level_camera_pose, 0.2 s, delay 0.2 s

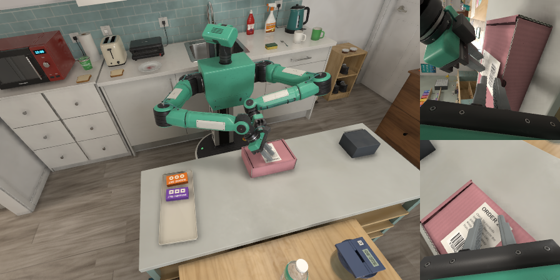R 223 755 662, 62 74 -26, -40 1 -92, 29. L 207 751 766, 19 33 -92, -7 94 32, 12. Base. Camera 842, -5 69 72, 100 8 0
R556689416562574474460501408029 L552688442519533408493594532012 B500500500

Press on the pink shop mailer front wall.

R556690415561575474460501408030 L550697447517546413490589545012
